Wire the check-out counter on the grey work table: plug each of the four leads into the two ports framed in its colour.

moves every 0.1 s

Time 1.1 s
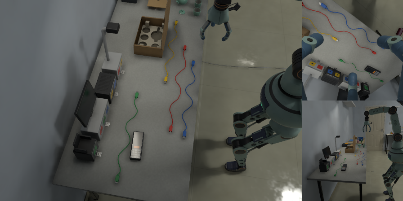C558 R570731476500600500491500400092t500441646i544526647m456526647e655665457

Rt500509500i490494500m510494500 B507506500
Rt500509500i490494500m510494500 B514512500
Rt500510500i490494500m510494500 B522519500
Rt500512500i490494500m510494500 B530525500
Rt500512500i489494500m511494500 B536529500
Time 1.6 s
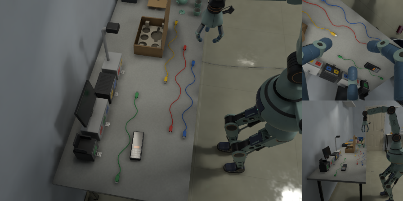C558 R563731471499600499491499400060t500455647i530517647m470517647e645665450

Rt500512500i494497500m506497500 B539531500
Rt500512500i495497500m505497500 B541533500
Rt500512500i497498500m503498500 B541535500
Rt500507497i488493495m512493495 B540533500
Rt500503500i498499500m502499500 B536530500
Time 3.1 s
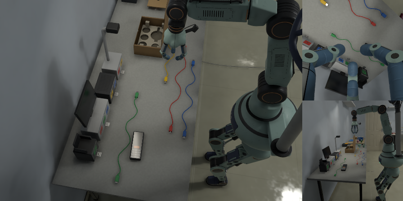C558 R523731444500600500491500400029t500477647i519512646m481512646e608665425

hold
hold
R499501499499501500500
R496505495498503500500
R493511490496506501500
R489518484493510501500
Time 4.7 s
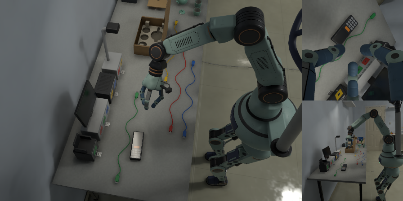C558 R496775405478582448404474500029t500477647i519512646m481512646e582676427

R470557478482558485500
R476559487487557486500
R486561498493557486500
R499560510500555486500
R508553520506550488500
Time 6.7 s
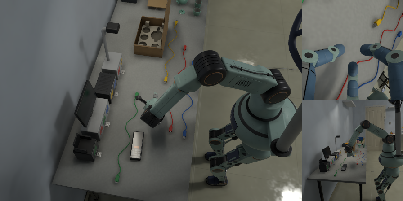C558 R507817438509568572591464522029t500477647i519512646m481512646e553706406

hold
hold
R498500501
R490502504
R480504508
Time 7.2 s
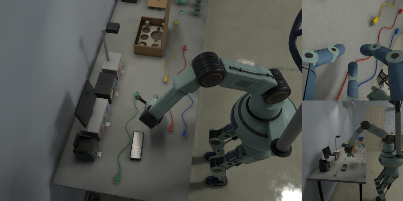C558 R507817438512567573591463519029t500477647i519512646m481512646e552708406

R467506513
R457508517
R454509519
R456509519500500501500
R468509516
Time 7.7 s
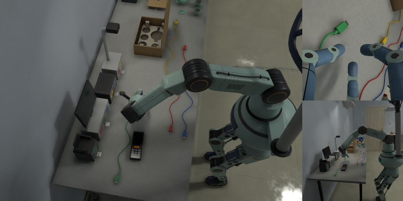C558 R485821447513567573591462518029t500477647i519512646m481512646e544725411

R480509513
R490505507
R497501502
hold
hold
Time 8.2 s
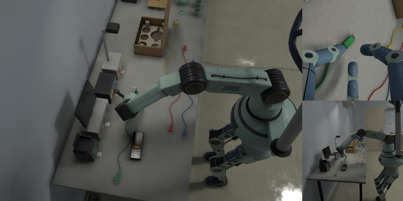C558 R479824451512567573591463519029t500477647i519512646m481512646e542731413

R500507505
R501514510
R502519515
R503520517
R502517515
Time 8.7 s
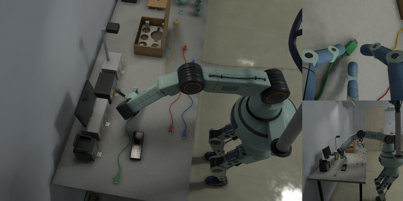C558 R480831457512567573591463519029t500477647i519512646m481512646e540735416

R502511511t500506499i497498500m504498500
R501505507t500506499
Rt500505500i496497500m504497500
R500501500t500504500i496497500m504497500
Rt500504500i496498500m504497500
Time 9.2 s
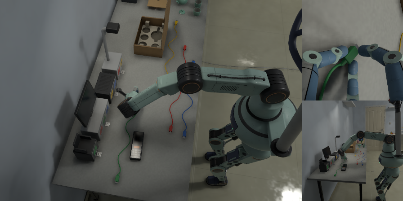C558 R480834460512567573591463519020t500483647i516509646m484510647e540737418

Rt500499500i496498500m499500500
Ri496498500
Ri496497500
Ri496497500
Ri496497500
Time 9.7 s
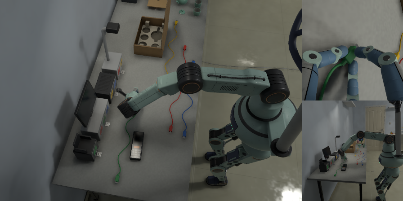C558 R480834460512567573591463519016t500483646i510506647m483510647e540737418

Ri496498500
Ri495498500
Ri499500499m501499499
Rt500504499i496498497m505496498
hold
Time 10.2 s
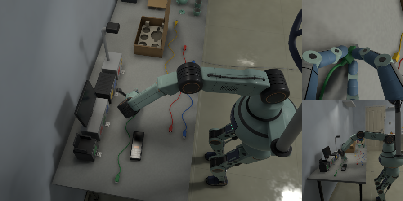C558 R480834460512567573591463519013t500483646i506504646m484510646e540737418

Rm505497498
Rt500504498i496498498m505497497
Rt500505498i496497498m507496497
Ri495497497
Rm506495497
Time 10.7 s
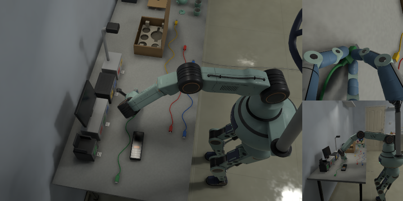C558 R480834460512567573591463519010t500484646i505503645m485509646e540737418

hold
hold
R500491500t500508496i492495495m510493494
R499481498500499500500t500509495i491494494m512492493
R497475490501493500500t500510495m513491493
R496476481502486499500i493496496
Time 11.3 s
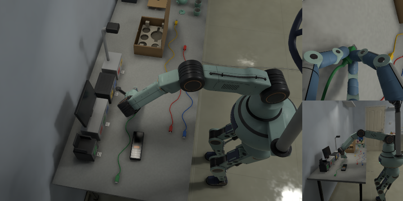C558 R480827458508567574590463523007t500485646i502501644m486509646e542731416

R496482477503481499500
R496490475503478500500
R495494475503477501500
R495496475503477501500
R495498474503476501500
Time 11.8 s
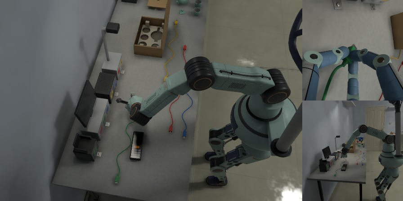C558 R476821445478562575574461554007t500485646i502501644m486509646e547717409

R495498475503476501500m512490492
R495499475503476501500
R495500475503477502500t500512494i492496495m514488491
R494499475502476502500
R494500476502476502500
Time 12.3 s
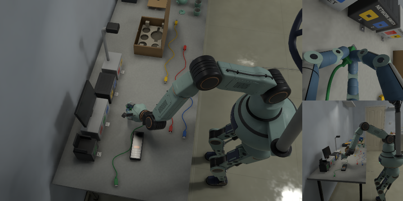C558 R473820431445557561545459579007t500485646i502501644m486509646e551711405

R493500476502476503500m514488491
R491500476502476503500t500513493i491495494m515487490
R489500477501476503500t500514492i489494493m517486488
R487501480501476503500t500514493
R483502484501477503500i490495494
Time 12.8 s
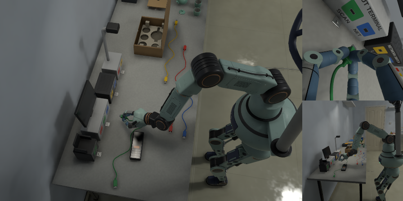C558 R468820418422552536513457590006t500485645i502501644m486509646e552709407

R479503488501480503500
R478504495500487502500
R480503500500494501500
R488501502
R496500501500499500500m516485489
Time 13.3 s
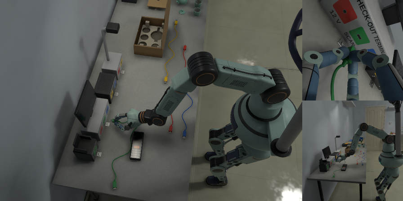C558 R457822414414549516492456590006t500485646i502501644m486509646e549713411

hold
hold
hold
hold
hold
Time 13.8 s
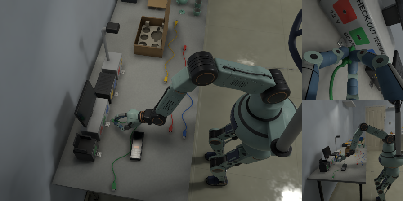C558 R457822414414549515491456589006t500485646i501501644m486508646e549713411

hold
Rt499515492i492496494m516484488
hold
R497501500
R491502501
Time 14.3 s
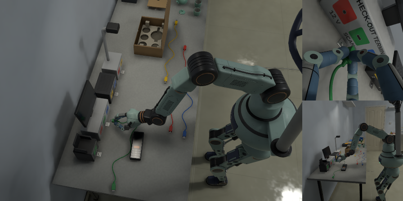C558 R457822414414549515491456589006t500485646i501501644m486508646e548714411

R486503501499501501500
R485502502t499515492i493496496m517484488
R487500502
R491499502
R495500501
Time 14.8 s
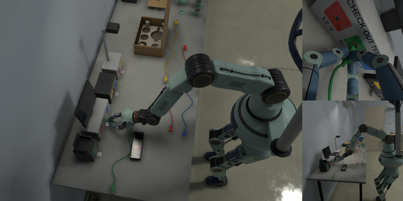C558 R450823415414548516492457590006t500485646i501501644m486508646e547717412

R495500501
R495500502
R494500502500499500500t499515492i494497496m517484487
R493500502
R492501502500499500500
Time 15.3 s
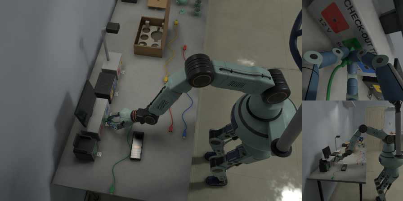C558 R448823415414549515491457590006t500485646i501500643m485507646e546718413

R492501502500499500500t499515492i495498498m517485488
R494501502500499500500
hold
R494501501
hold
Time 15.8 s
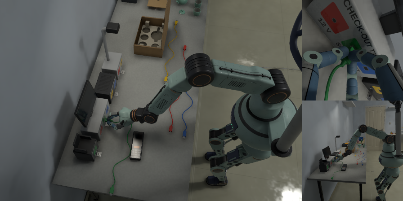C558 R447823416414549514490457590006t500484646i501500644m485507645e546718413

R495501501t499508496i498499499m509492495
R498501500t500501500i500499500m501500500
R499501500t500498500i502501500m498501500
R499501500t500496500i504503500m497502500
R501501500
